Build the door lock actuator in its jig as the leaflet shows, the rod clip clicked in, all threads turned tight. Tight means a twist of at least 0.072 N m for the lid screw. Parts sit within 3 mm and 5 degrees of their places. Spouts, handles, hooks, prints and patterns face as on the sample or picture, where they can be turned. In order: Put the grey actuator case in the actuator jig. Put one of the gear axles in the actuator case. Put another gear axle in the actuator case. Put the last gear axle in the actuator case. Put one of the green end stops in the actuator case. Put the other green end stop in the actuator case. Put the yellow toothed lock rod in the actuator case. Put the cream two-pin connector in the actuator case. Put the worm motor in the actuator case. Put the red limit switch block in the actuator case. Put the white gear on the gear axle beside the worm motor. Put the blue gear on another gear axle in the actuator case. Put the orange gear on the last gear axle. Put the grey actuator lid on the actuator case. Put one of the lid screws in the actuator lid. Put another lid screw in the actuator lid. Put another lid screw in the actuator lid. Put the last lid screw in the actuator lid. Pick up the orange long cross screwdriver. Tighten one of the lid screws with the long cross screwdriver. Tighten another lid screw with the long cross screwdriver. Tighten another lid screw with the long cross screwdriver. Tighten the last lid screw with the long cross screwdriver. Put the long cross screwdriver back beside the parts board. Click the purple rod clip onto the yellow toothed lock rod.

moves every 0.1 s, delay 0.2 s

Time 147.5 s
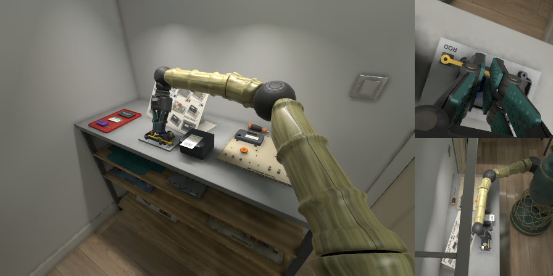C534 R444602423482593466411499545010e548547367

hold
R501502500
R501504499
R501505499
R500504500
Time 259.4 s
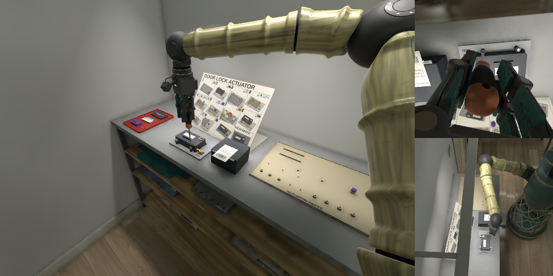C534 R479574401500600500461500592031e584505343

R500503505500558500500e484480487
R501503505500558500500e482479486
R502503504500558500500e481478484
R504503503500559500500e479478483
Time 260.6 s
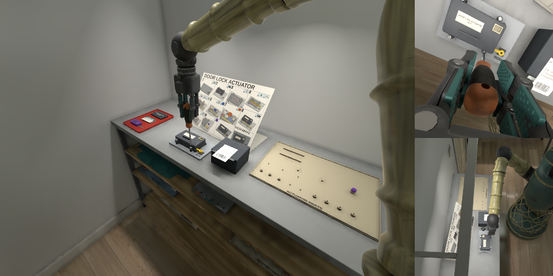C534 R482574405499600501580501440031e559477321

R501503496499547499500e467490482
R501503498499524499500
hold
hold
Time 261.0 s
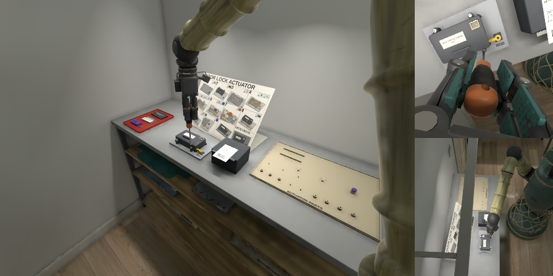C534 R483574404499600501518501402031e545470310

R499501500499498499500
R498498500499495499500
R498495501499488499500
R498493501499479500500
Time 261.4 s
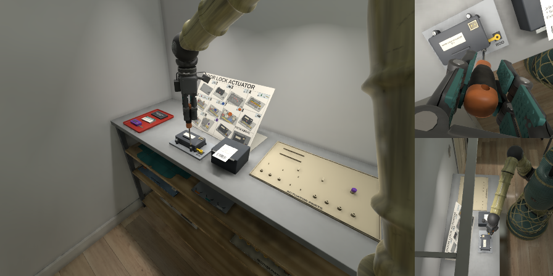C534 R483574403499600501517501401031e544470310

R498494501500463500500e527508516
R498498501500448500500e535514522
R498500502499442500500
R496500501499440500500e534520526
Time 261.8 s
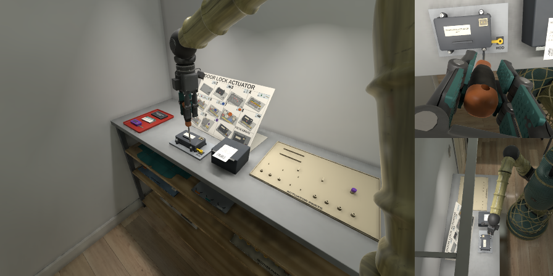C534 R482572404501600500557500418031e550472314

R496499499500440500500e532521525
R497500499500440500500e529522523
R497501498499441500500
R497500498499441500500e523523521
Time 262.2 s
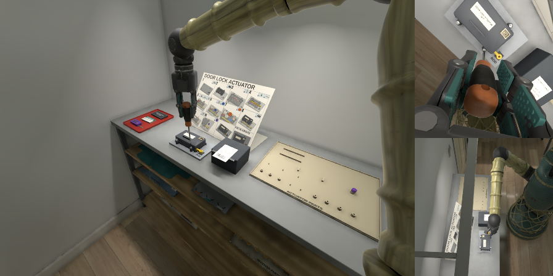C534 R480572404500600501600500495031e564480324

R497500497499441500500
R499500497499443500500e520523518
R499500496500443500500
R499501496500443500500e518523516
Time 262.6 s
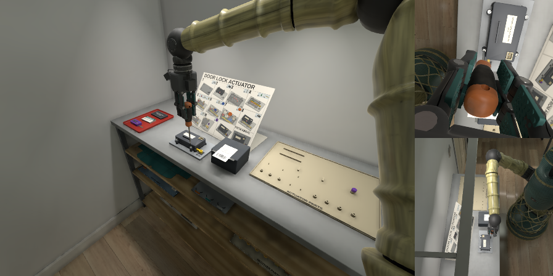C534 R479572403500600500568500574031e574490332

R500500496499443500500e517524517
R502500498499443499500e515523515
R502500498499444500500
R502500497500445500500e512521512
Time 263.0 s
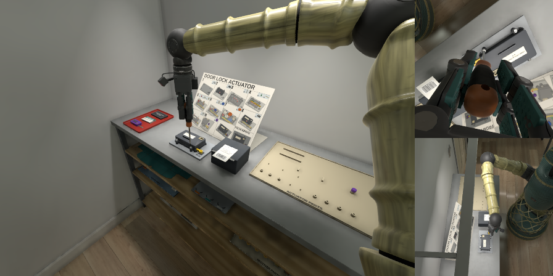C534 R479572402500600500489500599031e582500340

R502500498500445500500
R503501499500446499500e509521511
R502500500499446499500
R502500500499446500500e507520510
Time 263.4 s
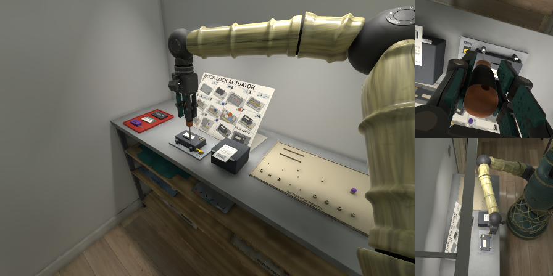C534 R481572401500600500419500558031e587508345

R502500500499450500500
R502505500500465500500
R500507500500485500500e502509505
R498506499500512500500e500501501
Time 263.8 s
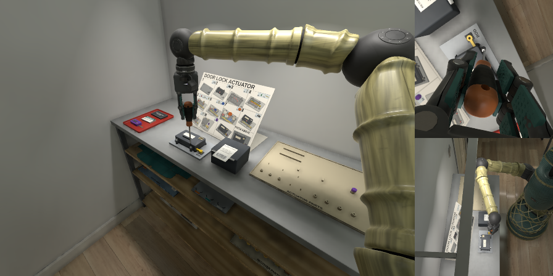C534 R482572401500600499401500487031e590517349

R498503498500535500500e497491496
R496503497500548500500
R495503498500553500500e492482491
R495503499499555500500e490482491
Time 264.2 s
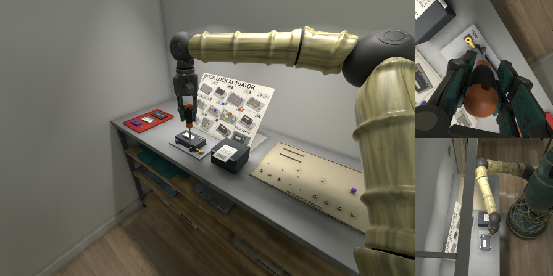C534 R481574401500600500401500513031e590517349

R495503501499555501500e490482491
R496503502499556501500e489482491
R496503503500557501500e487481490
R497503503500558501500e486479488
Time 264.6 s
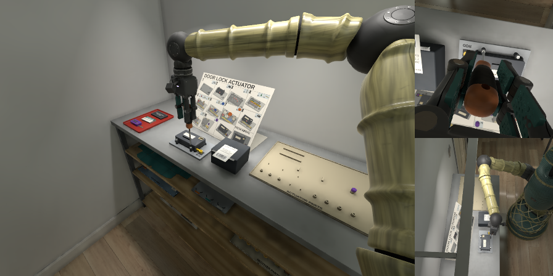C534 R479574401500600501440500580031e586508345

R498503504500558501500
R499503504500559501500e484479487
R500503504499558500500e483481487
R501503504499558500500e482480486
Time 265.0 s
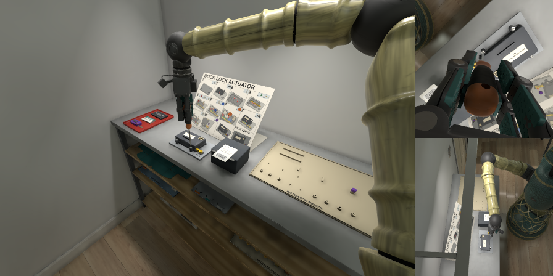C534 R478574403499600501521499598031e581499340

R502503504499560500500e480478484
R503503503500560500500e478478483
R503503502500561500500
R504503501499561500500e475478480
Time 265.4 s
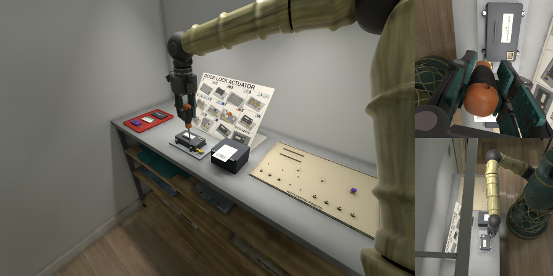C534 R479574404499600501588500547031e573490333

R504503500499561500500e473479480
R504503499499560500500e471479478
R503503497500560500500e468480476
R502503497500561499500
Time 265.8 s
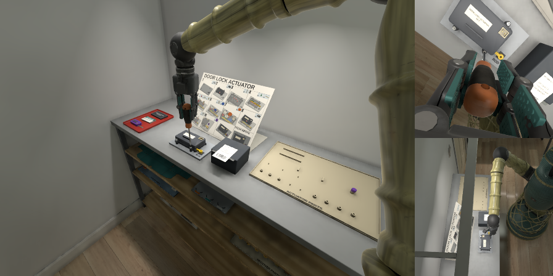C534 R481574405499600500592501461031e563480324

R502503497499561499500e460483475
R501503498499550499500
R501503498500526499500
hold
